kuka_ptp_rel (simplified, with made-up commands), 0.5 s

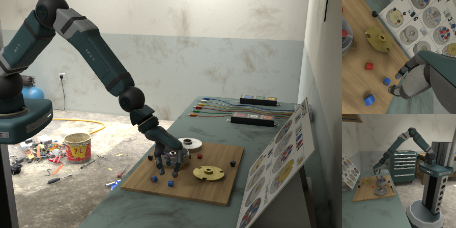R joints 18 38 100 4 -14, 648 -190 882, -2 -15 -99, 99 -13 0, 10, tips 15 29 125, 15 64 125, 7 44 74. Torso joints 601. Base. Camera 773 -1189 1382, -11 95 -31, 99 12 0

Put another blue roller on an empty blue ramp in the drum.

PTP_REL {A1 -0.34, A2 3.84, A3 -1.41, A4 -2.37, A5 0.27}
